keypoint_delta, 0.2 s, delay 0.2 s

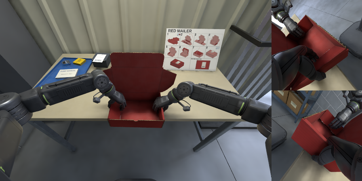R 134 543 341, 1 100 2, -100 1 0, 5, tips 13 32 103, 17 48 104, 4 49 103, -10 49 101, -23 52 92. L -105 508 344, -26 96 1, -96 -26 1, 45, tips 13 -7 104, 17 -66 105, 3 -63 105, -10 -63 102, -23 -65 92. Base. Head 0 47. Camera 1338, 0 73 68, 100 0 0

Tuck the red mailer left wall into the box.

R502505500492499499501499499t501516494i500491497m500499499r500499500l500500500 L495515499529509499473493499t500479498i500506499m500506499r500500500l500500500 B500500500 E499500
